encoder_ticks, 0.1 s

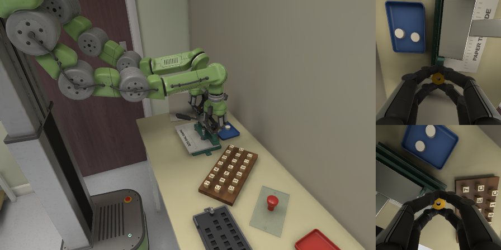R joints -4 22 40 31 142 114 -164, 620 -158 902, 0 0 -100, 66 -75 0, 0, tips 19 -1 144, 18 4 145, -18 3 145, -18 -3 145. L joints -18 35 7 58 137 124 165, 601 28 902, 0 0 -100, -98 -18 0, 0, tips 19 5 146, 18 -5 146, -18 -6 145, -18 5 146. Torso joints 789. Base. Camera 324 -962 1514, 18 81 -57, 97 -24 -4
1999,2301,2503,2404,3667,3344,177,0,19,-1,144,18,4,145,-18,3,145,-18,-3,145,1841,2451,2128,2703,3602,3462,3924,0,19,5,146,18,-5,146,-18,-6,145,-18,5,146,789,0,0,2048

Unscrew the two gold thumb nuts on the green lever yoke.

1999,2300,2507,2400,3668,3344,149,0,18,10,138,18,-15,134,-18,-15,134,-18,16,134,1841,2454,2126,2703,3602,3463,3952,0,18,-10,138,18,16,134,-18,13,135,-18,-16,134,789,0,0,2048
